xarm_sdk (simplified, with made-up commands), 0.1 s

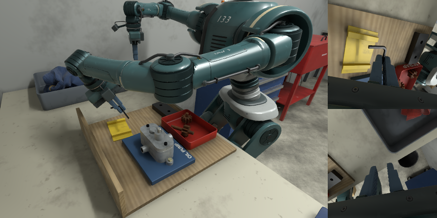R 386 -274 185, 0 -1 -100, 1 -100 1, 20. L 472 58 90, -46 -18 -87, -82 -28 49, 4. Base. Camera 443 654 432, -18 -84 -51, -98 21 1
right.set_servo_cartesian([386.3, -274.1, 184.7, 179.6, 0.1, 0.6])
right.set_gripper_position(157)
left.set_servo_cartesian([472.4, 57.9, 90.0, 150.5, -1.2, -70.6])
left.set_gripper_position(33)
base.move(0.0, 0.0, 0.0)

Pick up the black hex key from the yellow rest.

right.set_servo_cartesian([385.8, -272.0, 185.3, 180.1, 0.0, 0.6])
left.set_servo_cartesian([454.8, 49.2, 120.3, 148.2, -4.7, -55.8])
left.set_gripper_position(3)
base.move(-0.1, 0.2, 0.0)
